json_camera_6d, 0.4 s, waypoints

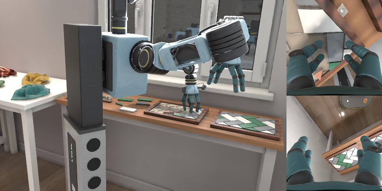R 317 -42 996, -3 96 28, -53 -26 81, 112, tips 19 -66 131, 19 66 131, -19 66 131, -19 -66 131. L 257 72 1391, 3 99 15, 31 13 -94, 50, tips 19 33 131, 19 -33 131, -19 -33 131, -19 33 131. Base. Camera 506, 3 -96 -28
{"right": {"position": [0.317, -0.042, 0.996], "rotation": [-0.848, 0.124, -0.516, -0.529, -0.256, 0.809], "gripper": 0.112, "thumb": [0.019, -0.066, 0.131], "index": [0.019, 0.066, 0.131], "middle": [-0.019, 0.066, 0.131], "ring": [-0.019, -0.066, 0.131]}, "left": {"position": [0.257, 0.072, 1.391], "rotation": [0.951, -0.074, 0.301, 0.308, 0.131, -0.942], "gripper": 0.050, "thumb": [0.019, 0.033, 0.131], "index": [0.019, -0.033, 0.131], "middle": [-0.019, -0.033, 0.131], "ring": [-0.019, 0.033, 0.131]}, "base": [0.000, 0.000, 0.000]}

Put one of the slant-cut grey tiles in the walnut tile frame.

{"right": {"position": [0.316, -0.042, 0.996], "rotation": [-0.848, 0.124, -0.516, -0.529, -0.255, 0.809], "gripper": 0.112, "thumb": [0.019, -0.066, 0.131], "index": [0.019, 0.066, 0.131], "middle": [-0.019, 0.066, 0.131], "ring": [-0.019, -0.066, 0.131]}, "left": {"position": [0.143, 0.035, 1.470], "rotation": [0.992, -0.024, 0.121, 0.124, 0.199, -0.972], "gripper": 0.050, "thumb": [0.019, 0.032, 0.131], "index": [0.019, -0.033, 0.131], "middle": [-0.019, -0.033, 0.131], "ring": [-0.019, 0.034, 0.131]}, "base": [0.000, 0.000, 0.000]}
